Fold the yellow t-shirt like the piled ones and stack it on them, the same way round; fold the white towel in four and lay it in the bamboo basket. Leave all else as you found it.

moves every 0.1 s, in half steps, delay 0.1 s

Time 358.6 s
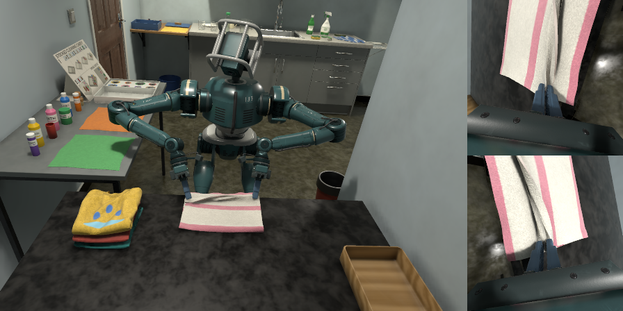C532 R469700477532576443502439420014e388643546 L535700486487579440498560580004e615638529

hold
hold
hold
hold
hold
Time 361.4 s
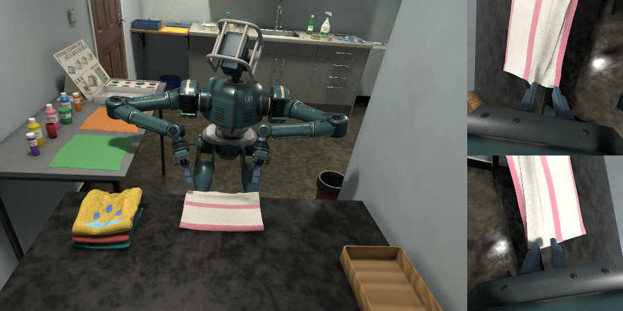C532 R469691491532576444502440420022e384641553 L535692499487579440498560580030e616634531

R509484486513522493503e516486470 L500500490503496493500
R510480481515528493500e522482462 L501500485503494493500e487492489
R512480481515528493500 L501500485503494493503
R512480481517528492500 L499500488503496493500
R512478479516526490503 L499498486503496495500
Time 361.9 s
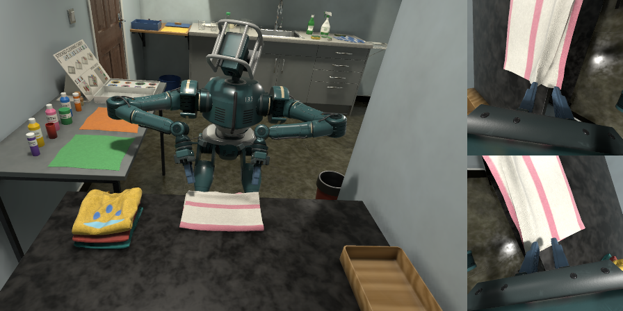C532 R472687487526580446482450416025e389637544 L535692497494581442498558581033e612632528

R510480481514526491500 L499500486503496495500
R510480481514528491500 L501500485503496493500
R512480481515528493500 L499500488503496493500
R514480480515526493504 L499502488503496495500
R515484478512526491500 L500506490
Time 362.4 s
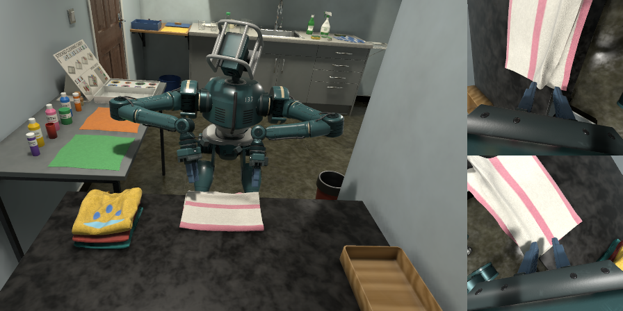C532 R475682482520586452457464417031e395635536 L535692493500583444498556583033e609631526

R519486475510528491500 L502512489502498498500
R521488475510528491500 L502516491502500500500
R523488474510528491503 L500516490502500500500
R521488475510528491500 L500514492502500502500
R523488474508526490500 L500514492504500501500
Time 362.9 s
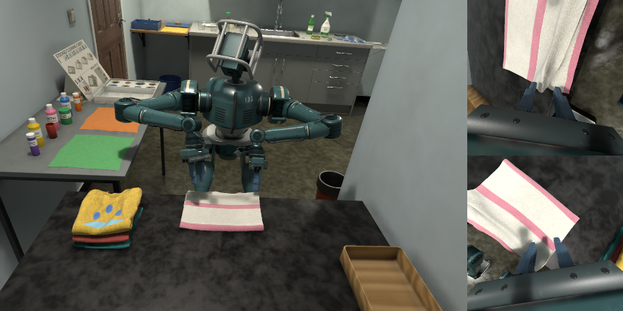C532 R480678476516589457435476428035e404633529 L535695490502584445498555584033e608633525

R522488472508526490500 L502514491
R521490475508526492500e530488479 L500514492502500500500
R511492485505516495500 L499510494
R503496495502506498500
L500500500
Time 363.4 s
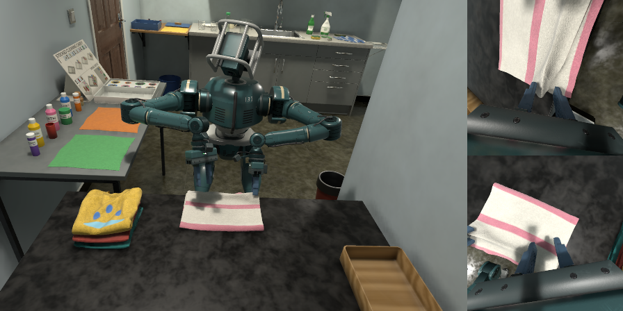C532 R485676470513590459421485441035e409631524 L535698489501585447498553585033e608634525

hold
L500500500500500500491
L500500500
hold
hold
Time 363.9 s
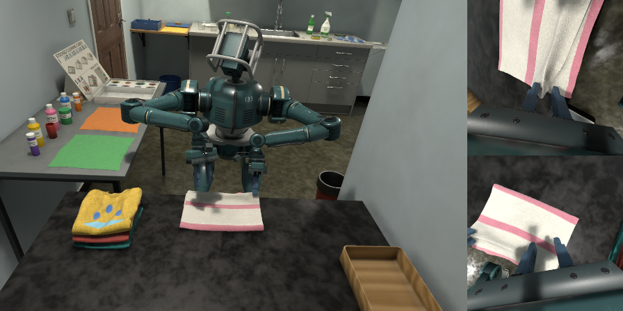C532 R484676470514590459420486441035e409631525 L535698489501585447498553585024e608634525

L500500500500500500489
hold
hold
hold
L500500500500500500487
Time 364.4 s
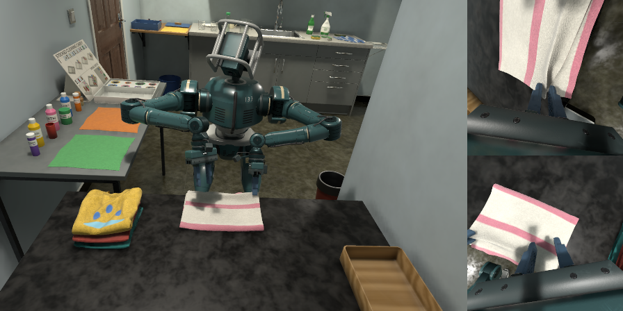C532 R484676470514590459420486441035e409631525 L535698489501585447498553585013e608634525

hold
hold
hold
hold
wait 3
L500494502
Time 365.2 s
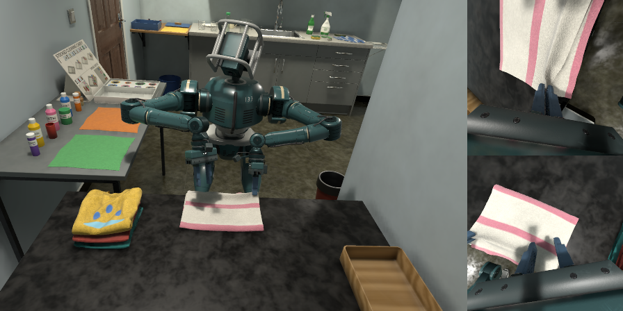C532 R484676470514590459420486441035e409631525 L535698489501585447498553585004e608634525

L501488504
L501486506
L501488506
L502490510
L501494514
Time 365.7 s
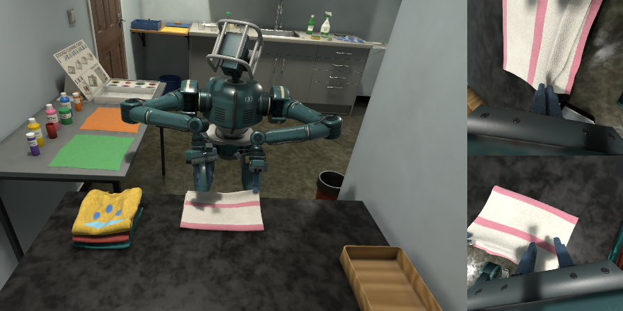C532 R484676470514590459420486441035e409631525 L535695490501585447498553585004e608633525

L500496510
hold
L500500500
hold
hold
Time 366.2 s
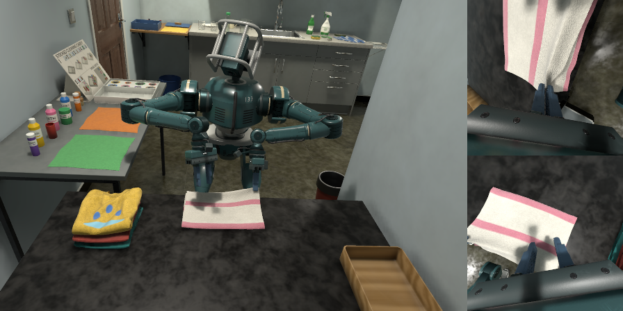C532 R484676470514590459420486441035e409631525 L536695491501585447498553585004e609632525

hold
hold
hold
hold
hold
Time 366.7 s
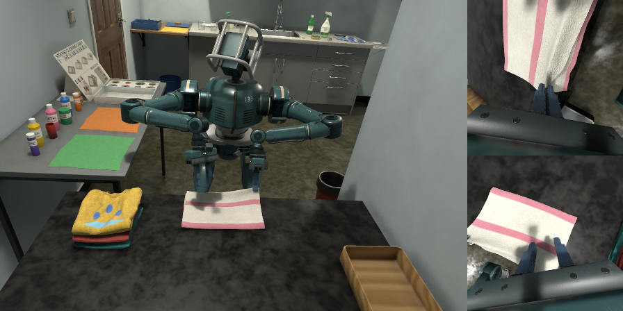C532 R484676470514590459420486441035e409631525 L536695491501585447498553585004e609632525

hold
L500500500500500500536
hold
hold
hold
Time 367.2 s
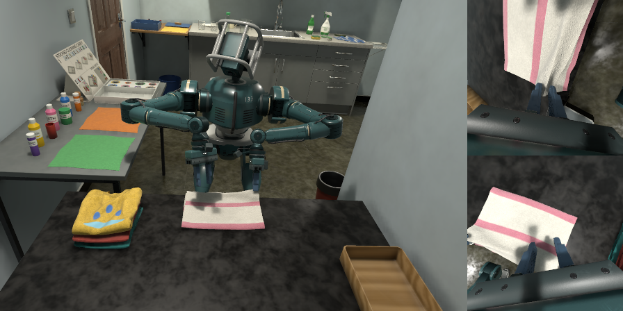C532 R484676470514590459420486441035e409631525 L536695491501585447498553585023e609632525

hold
hold
hold
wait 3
R524500488503514497503 L500492508498500500500
R550500474507526494505 L499486515496500499504
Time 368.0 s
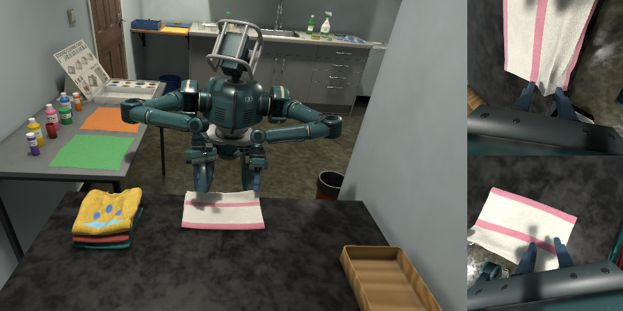C532 R485676470514590459420486442036e411631523 L536695492501585447498553585040e609632525

R563500469506532492500 L500482516496500499500
R561500470506534492500 L500484516496500501506
R559500470506534492500 L500482518496500501500
R561502472506532492503 L500484518494500499510
R562506476503528493500 L499492521489500498500
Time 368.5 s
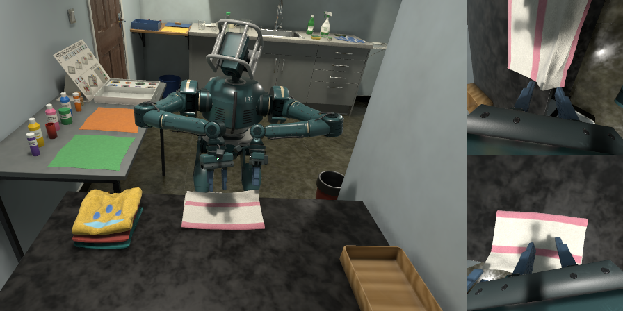C532 R500676462508592463406495467043e431631514 L536690496501583444498556583050e609630526

R563512479501524494500 L499502523485500499505
R563514481501524494500 L499506525485500499500
R563516481501524494500 L500504527485500499505
R563516481501522494500 L500506527485500499500
R560514484501520494500 L499506525486500501500
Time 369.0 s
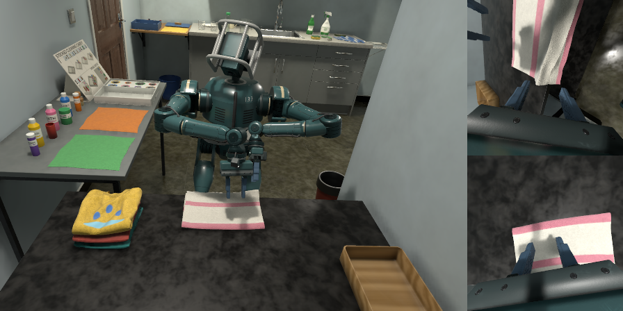C532 R515679457505593463401500488043e446632511 L535690502502576435499565576060e607632524

R539508489499512496500 L499504515490500500500e484500491
Le491496496
hold
L500500500
R502500500 L498500500500500500506
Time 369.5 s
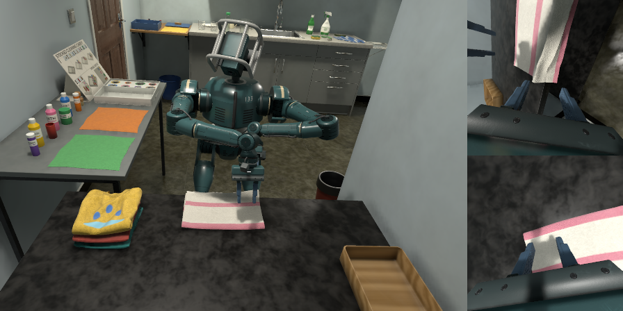C532 R524681455504593463400503497043e455633511 L535691505502571429498571571060e604633523

R507508496 L489508498492500500500
R515516493 L483516498484500500508
R517522492500500502500 L477518497479500499500e443512474
R519522494 L477516497477500499506e433498474
R519522492500500502500 L475516498477500499500e424490474
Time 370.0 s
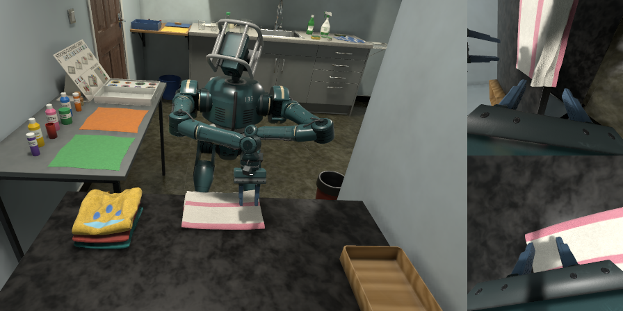C532 R526684454503593463400502497043e459634511 L532693505502564423499577564072e597635519

R518520490500500502497 L477516499477500499506e423496479
R518520490 L477516499477500499500e420498481
R519522492498500502500 L477518497479500499506e421498485
R519520492 L477516497480500501500e416500492
R517522492 L479516499480500501500e423504495
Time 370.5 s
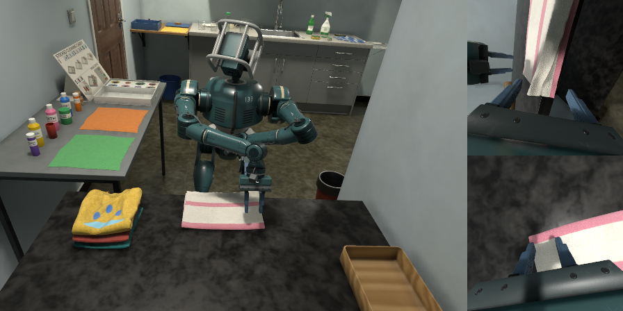C532 R531690451501593463400500497040e468638512 L525698504502545410499590545090e572634513

R515518493500500502500 L485512489485500499500e448496497
R511514495499500504500 L493506479e478486501
R511514495 L500504473498500500500e494478501
R509516496501500504500 L500506473e493480504
R509514496 L498506472498500500500e490482502
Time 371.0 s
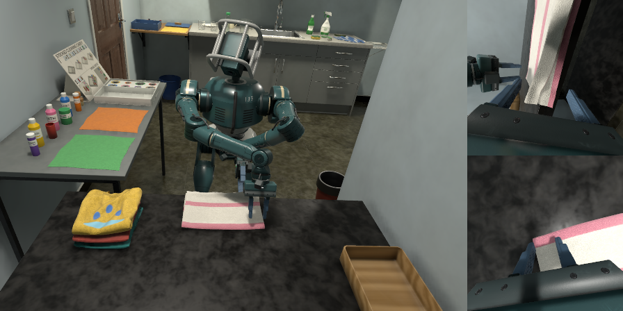C532 R535694450499593462400498497040e473640513 L523700501502536407499593536090e565632514

R511514495499500504500 L500506473e492482502
R509514494 L500504473498500500500e491486504
R509514496498500502500 L499504476498500498500e488486503
R505510497 L498502484e492490502
L501500494500500500500
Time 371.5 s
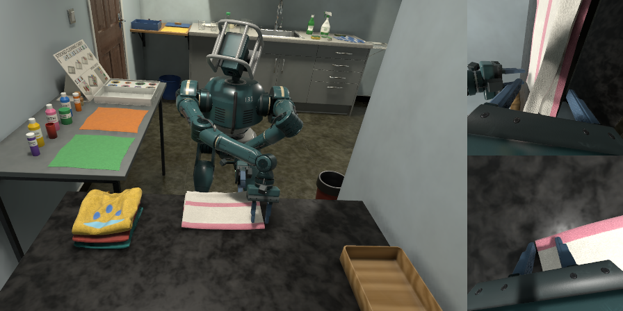C532 R537698449496593462400495497040e480642515 L522702494502534406499594534090e563628514

hold
hold
R500500500 L498504502500500500490
R500504500 L498508502500500500480
L500510502
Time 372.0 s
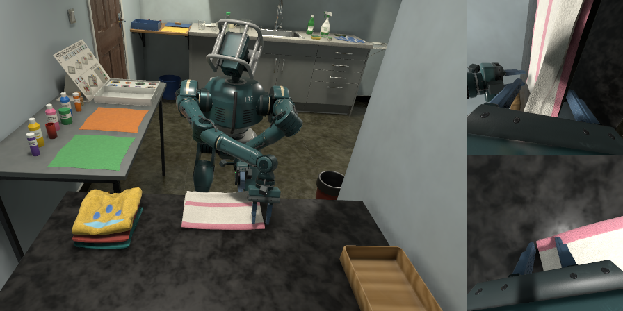C532 R537699448496592462400495497040e480642516 L522703493502534406499594534085e562628514

R500506500 L500510500500500500479
R500504500 L500510500
R500506500 L500510500500500500490
R500504500 L500510500500500500490
R500504500 L500508500500500500490
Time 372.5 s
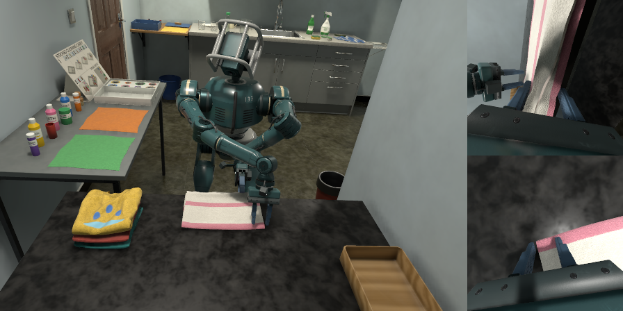C532 R537700448496592462400495497040e481643516 L522705493502534406499594534049e561630514

R500504500 L500502500500500500490
R500506500 L500498502500500500490
L500494500500500500490
R500502500 L500492500502500500490
R500502500 L500492500
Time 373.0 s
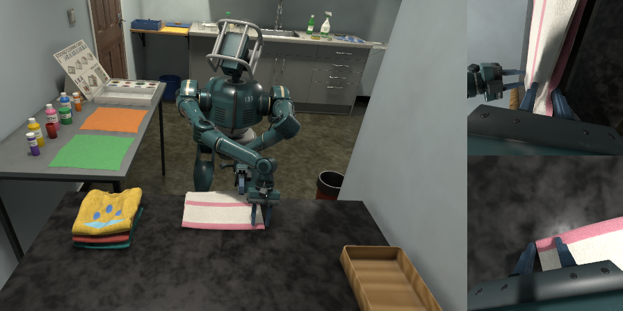C532 R537701449496592462400495497040e481643516 L522705493502534406499594534026e561629514

L500492500500500500490
R500502500 L500494500
L500494500
hold
hold
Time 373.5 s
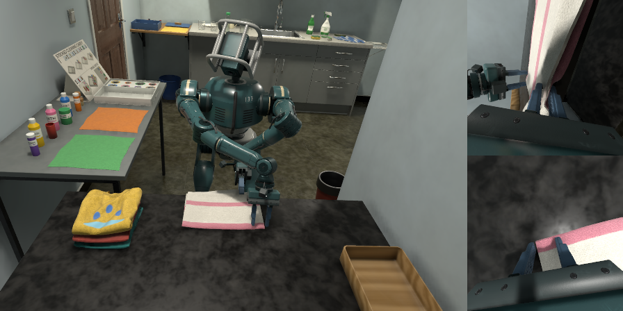C532 R537701449496592462400495497040e481644516 L522703493502534406500594534014e562628514

hold
L500500500500500500493
L500500500500500500493
L500500500500500500494
L500500500500500500495
L500500500500500500495
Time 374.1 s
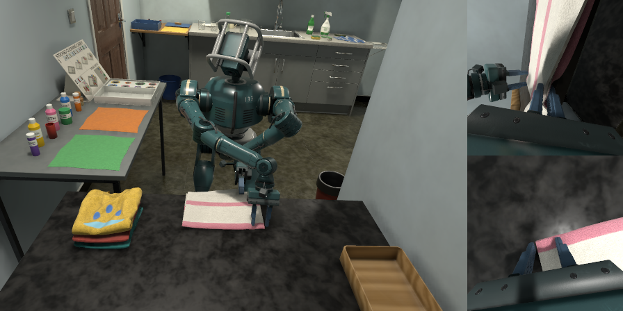C532 R537701449496592462400495497040e481644516 L522703493502534406500594534009e562628514

L500502500
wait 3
R500502498
R500504498
R500504500
hold
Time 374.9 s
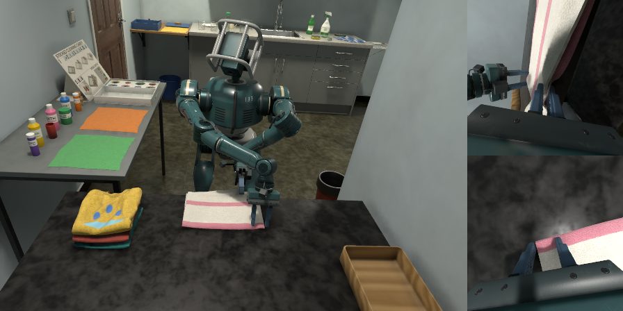C532 R537702448496592462400495497040e481644516 L522703493502534406500594534008e562628514

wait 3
R500502500
hold
hold
R500504498
R500506498
hold
R500504500
hold
hold
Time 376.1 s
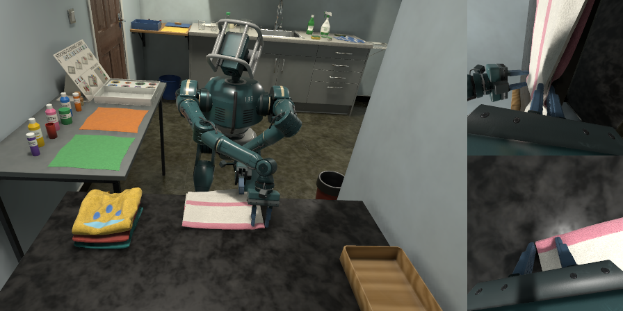C532 R537702448496592462400495497040e481644516 L522703493502534406500594534008e562628514

R498504500500500500494
R496504499500500500490
R494504499
R496504499502500500492
R496504499
R496504501500500500496
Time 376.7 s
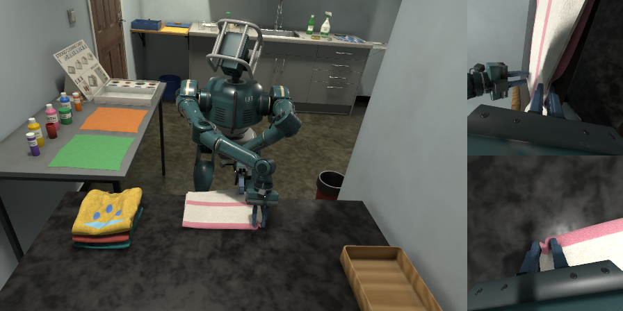C532 R536702448495593462400494498023e480644515 L522703493502534406500594534008e562628514

R494504499
R494504499500500500494
R494504499
R496504501502500500493
R494506499502500500493
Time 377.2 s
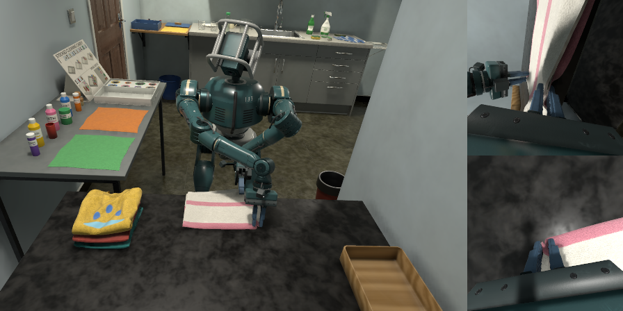C532 R535702448495592462400494498011e478644515 L522703493502534406500594534008e562628514

R492506500
hold
hold
hold
R493494497 L498494500500504490500
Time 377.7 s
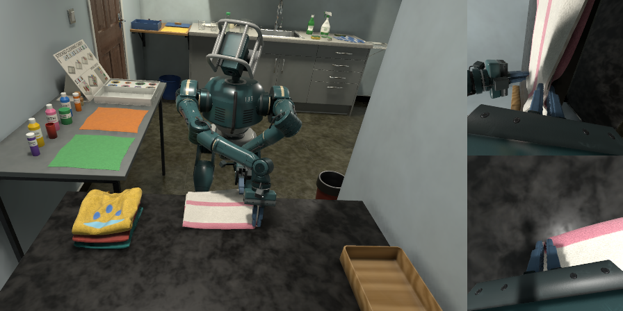C532 R534702448496593462400494497008e477644514 L522703493502534406500594534008e562628514

R489484498 L494486499499508478500
R485478499 L491482498495510470500
R485476499 L489482498495508470500
R483476498 L489484498495508470500
R483478498 L489484498495510470500
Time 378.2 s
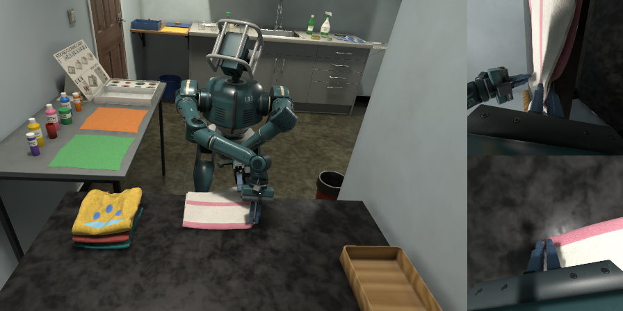C532 R531698448496593463400494498007e473641513 L520699493503531405521593531008e557624515

R483480498 L487484499495510468500
R484480500 L487486499495508470500
R484482500 L488486501495508470500
R484482500 L490486500497508470500
R484482500 L487488499497508468500
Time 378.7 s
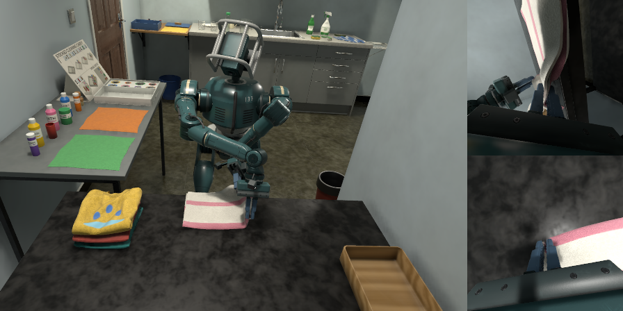C532 R526692448496593463400494498007e467638512 L517695493502526403550583524008e548618519

R481482498 L487488499497508468500e479490509
R481484498 L487488499497508470500e491498504
R481486498 L487488499497508470500e493496504
R482486500499500496500 L485490499497508470500
R481484498500500492500 L485488499497506470500e485494507
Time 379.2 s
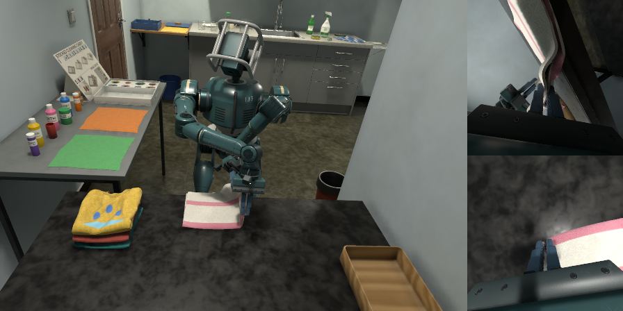C532 R521688448497593462400495498007e461636511 L514692492502522403573566517008e544616521

R481484498500500490500 L485488499497506470500e496500501
R481484498500500490500 L487490499497506470500e491500504
R479486499502500489500 L487490499497506470500e493498504
R477486499502500491500 L485490499497506470500e496500501
R477486499500500492500 L485490499499506469500e493498504
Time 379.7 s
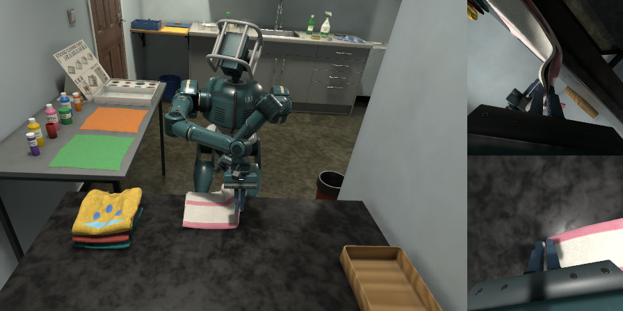C532 R516684447505593463400504498007e452635511 L510689492503519402589545511008e543615521

R477484499500500490500 L484490500499506469500e496498501
R475486499500500490500 L482490500499506469500e498502500
R475488499502500489500 L483492498499506469500e491496504
R475488499502500491500 L481492498499506469500e482490510
R473488498500500492500 L480490501501506469500e487494507
